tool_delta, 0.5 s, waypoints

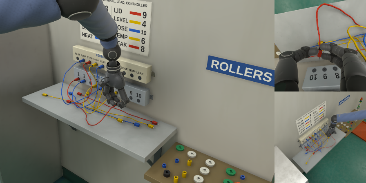R -65 597 1091, 9 99 9, -68 0 74, 5, tips 0 -16 158, 15 8 160, -15 14 159. Base. Camera 697, 2 43 90, 100 -5 0

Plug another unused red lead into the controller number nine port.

R449515516496501474495t500513492i500490494m500491495 B500500500
